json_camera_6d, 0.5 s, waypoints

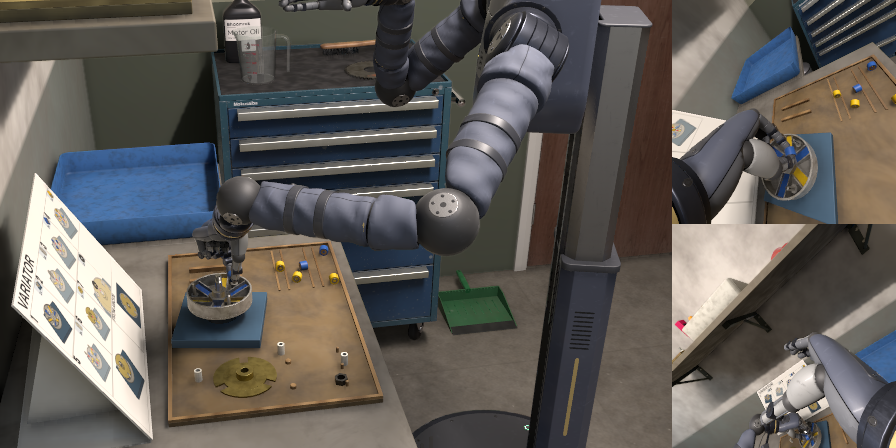R -35 -401 1496, -32 54 -78, -94 -30 17, 96, tips 15 -12 123, 21 106 124, 4 106 125, -13 107 122, -28 104 102. L -180 80 1460, 1 85 52, 49 45 -75, 3, tips 15 -34 124, 16 -58 125, 7 -45 63, -10 -43 56, -22 -42 51. Camera 1769, 0 -88 -47
{"right": {"position": [-0.035, -0.401, 1.496], "rotation": [0.143, -0.786, -0.602, -0.936, -0.305, 0.175], "gripper": 0.096, "thumb": [0.015, -0.012, 0.123], "index": [0.021, 0.106, 0.124], "middle": [0.004, 0.106, 0.125], "ring": [-0.013, 0.107, 0.122], "little": [-0.028, 0.104, 0.102]}, "left": {"position": [-0.180, 0.080, 1.460], "rotation": [0.871, -0.262, 0.415, 0.491, 0.450, -0.746], "gripper": 0.003, "thumb": [0.015, -0.034, 0.124], "index": [0.016, -0.058, 0.125], "middle": [0.007, -0.045, 0.063], "ring": [-0.010, -0.043, 0.056], "little": [-0.022, -0.042, 0.051]}}

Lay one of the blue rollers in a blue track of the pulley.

{"right": {"position": [-0.035, -0.401, 1.496], "rotation": [0.143, -0.786, -0.602, -0.936, -0.305, 0.175], "gripper": 0.096, "thumb": [0.015, -0.012, 0.123], "index": [0.021, 0.106, 0.124], "middle": [0.004, 0.106, 0.125], "ring": [-0.013, 0.107, 0.122], "little": [-0.028, 0.104, 0.102]}, "left": {"position": [-0.180, 0.087, 1.463], "rotation": [0.867, -0.266, 0.422, 0.499, 0.447, -0.742], "gripper": 0.000, "thumb": [0.016, -0.045, 0.121], "index": [0.018, -0.048, 0.122], "middle": [0.007, -0.045, 0.063], "ring": [-0.010, -0.043, 0.056], "little": [-0.022, -0.042, 0.051]}}
